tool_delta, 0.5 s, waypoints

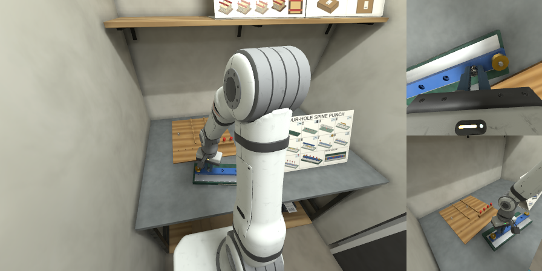R 27 613 434, 1 100 3, -95 0 32, 13. Base. Camera 692, 0 67 74, 100 0 0

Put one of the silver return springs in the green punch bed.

R500500503501500500510 B500500500
